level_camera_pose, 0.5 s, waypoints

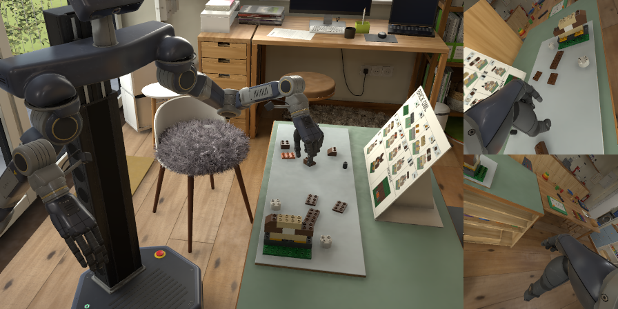R -333 706 763, 0 100 0, 76 0 -64, 96, tips 15 -12 123, 21 106 124, 4 106 125, -13 107 122, -28 104 102. L 231 755 1232, 0 100 0, -47 0 88, 26, tips 15 -18 124, 15 -75 126, 6 -44 74, -10 -40 66, -22 -39 59. Base. Camera 1601, 0 51 86, 100 0 0
R417677441500600500576500436096t500500500i500500500m500500500r500500500l500500500 L558689558500600500453500588026t500500500i500500500m500500500r500500500l500500500 B500500500

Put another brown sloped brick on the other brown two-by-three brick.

L567696581500600500441500581026i500499500
